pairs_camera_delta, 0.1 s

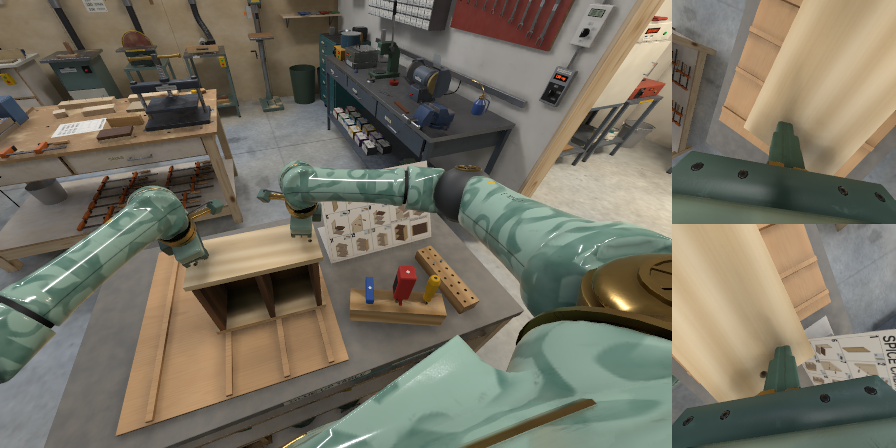R -88 15 684, -10 44 89, -3 -90 44, 0. L -325 72 626, -9 45 89, 50 79 -35, 0. Base. Head -30 45. Camera 1629, 0 -71 -70

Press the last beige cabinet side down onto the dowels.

R: position x=-1 y=+8 z=+12 rotation rx=-0.2 ry=+0.1 rz=-0.1 | L: position x=-1 y=+9 z=+13 rotation rx=-0.1 ry=+0.1 rz=-0.1 | base forward=+0 left=+0 turn_left=+0.0 | head pan=+0.2 tilt=+0.0
